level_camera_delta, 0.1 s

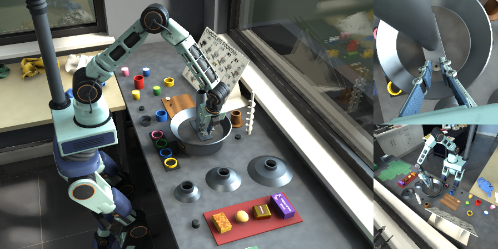R 80 1099 1356, -13 93 35, 95 0 33, 21. Base. Camera 1971, 0 62 79, 100 0 0

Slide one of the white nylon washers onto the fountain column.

R500504500500500500495 B500500500
